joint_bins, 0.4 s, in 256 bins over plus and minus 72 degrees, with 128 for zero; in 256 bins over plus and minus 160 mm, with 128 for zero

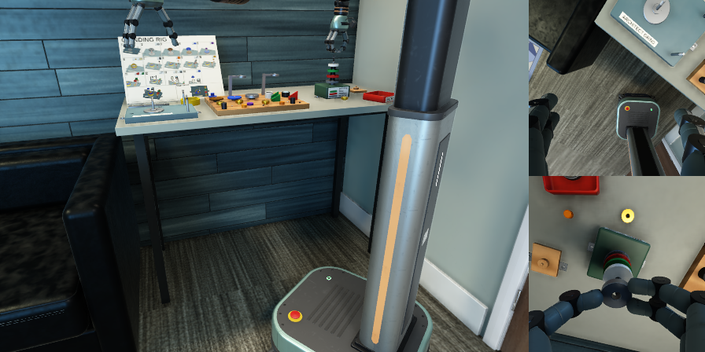R joints -4 61 83 -119 79 96, 411 -580 1041, 6 -1 -100, 21 98 0, 23, tips 0 -22 129, 12 19 130, -12 17 131. L joints 31 0 84 0 -115 90, 563 239 1105, 0 0 -100, 0 -100 0, 126, tips 0 75 145, 12 -74 147, -12 -74 147. Torso joints 941. Base. Camera -300 840 1124, 57 -72 -39, -79 -62 -1

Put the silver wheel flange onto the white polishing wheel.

133 123 124 123 131 125 16 128 128 128 128 128 128 128 128 128 128 128 128 128 128 128 255 128 128 128 128 128 128 128 128 128 128 128 128 128
